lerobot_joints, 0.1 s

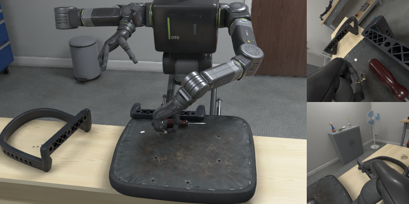R joints 112 54 -86 137 -135 98 -31, 506 -188 1002, 64 38 -67, 55 -83 5, 96, tips 15 -12 123, 21 106 124, 4 106 125, -13 107 122, -28 104 102. L joints 87 12 -72 52 98 -68 -63, 638 -4 796, 14 0 -99, 6 100 1, 1, tips 18 -34 106, 19 -56 108, 6 -43 68, -10 -41 61, -21 -40 55. Torso joints 175. Camera 1729 203 1572, -84 -19 -50, -19 98 -4
{"right_j1.pos": 112.4, "right_j2.pos": 54.4, "right_j3.pos": -85.9, "right_j4.pos": 137.4, "right_j5.pos": -134.8, "right_j6.pos": 98.0, "right_j7.pos": -30.9, "right_grip.pos": 100, "right_thumb_x.pos": 14.9, "right_thumb_y.pos": -12.0, "right_thumb_z.pos": 123.1, "right_index_x.pos": 21.1, "right_index_y.pos": 105.6, "right_index_z.pos": 124.2, "right_middle_x.pos": 3.9, "right_middle_y.pos": 106.3, "right_middle_z.pos": 125.3, "right_ring_x.pos": -12.6, "right_ring_y.pos": 106.7, "right_ring_z.pos": 121.6, "right_little_x.pos": -28.2, "right_little_y.pos": 104.3, "right_little_z.pos": 102.2, "left_j1.pos": 87.5, "left_j2.pos": 11.7, "left_j3.pos": -72.3, "left_j4.pos": 52.1, "left_j5.pos": 98.5, "left_j6.pos": -67.8, "left_j7.pos": -62.9, "left_grip.pos": 1, "left_thumb_x.pos": 17.8, "left_thumb_y.pos": -33.9, "left_thumb_z.pos": 106.4, "left_index_x.pos": 18.5, "left_index_y.pos": -56.3, "left_index_z.pos": 107.8, "left_middle_x.pos": 6.4, "left_middle_y.pos": -43.5, "left_middle_z.pos": 68.2, "left_ring_x.pos": -9.6, "left_ring_y.pos": -40.8, "left_ring_z.pos": 61.0, "left_little_x.pos": -21.0, "left_little_y.pos": -40.3, "left_little_z.pos": 55.1, "t1.pos": 174.5}

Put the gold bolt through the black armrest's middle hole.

{"right_j1.pos": 112.4, "right_j2.pos": 54.4, "right_j3.pos": -85.9, "right_j4.pos": 137.4, "right_j5.pos": -134.8, "right_j6.pos": 98.0, "right_j7.pos": -30.9, "right_grip.pos": 100, "right_thumb_x.pos": 14.9, "right_thumb_y.pos": -12.0, "right_thumb_z.pos": 123.1, "right_index_x.pos": 21.1, "right_index_y.pos": 105.6, "right_index_z.pos": 124.2, "right_middle_x.pos": 3.9, "right_middle_y.pos": 106.3, "right_middle_z.pos": 125.3, "right_ring_x.pos": -12.6, "right_ring_y.pos": 106.7, "right_ring_z.pos": 121.6, "right_little_x.pos": -28.2, "right_little_y.pos": 104.3, "right_little_z.pos": 102.2, "left_j1.pos": 87.2, "left_j2.pos": 15.3, "left_j3.pos": -73.9, "left_j4.pos": 59.4, "left_j5.pos": 93.6, "left_j6.pos": -62.3, "left_j7.pos": -48.7, "left_grip.pos": 0, "left_thumb_x.pos": 18.2, "left_thumb_y.pos": -35.3, "left_thumb_z.pos": 104.8, "left_index_x.pos": 18.7, "left_index_y.pos": -53.8, "left_index_z.pos": 106.6, "left_middle_x.pos": 6.3, "left_middle_y.pos": -43.5, "left_middle_z.pos": 68.4, "left_ring_x.pos": -9.8, "left_ring_y.pos": -40.2, "left_ring_z.pos": 61.0, "left_little_x.pos": -20.6, "left_little_y.pos": -40.3, "left_little_z.pos": 55.0, "t1.pos": 174.5}
